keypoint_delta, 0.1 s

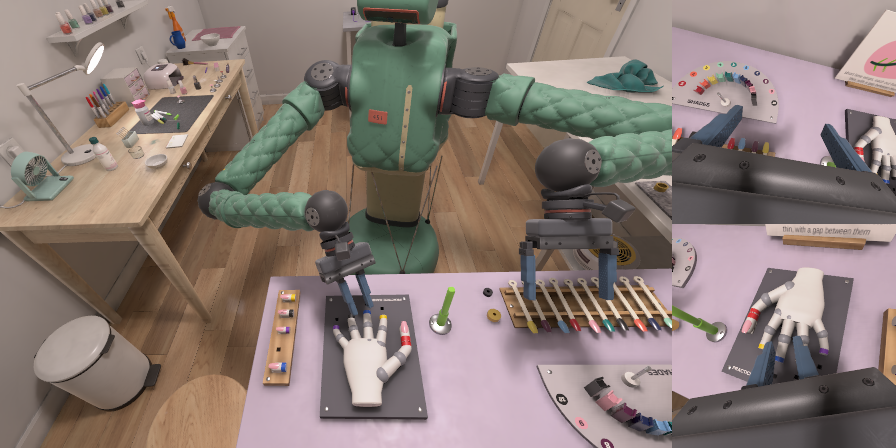R 11 599 356, 29 73 -62, -90 -1 -44, 26. L 351 482 298, -3 72 -70, -100 -1 4, 110. Base. Camera 675, -5 71 71, 100 7 0

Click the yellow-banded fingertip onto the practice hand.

R457500501521500521530500507 L500500500 B500500500
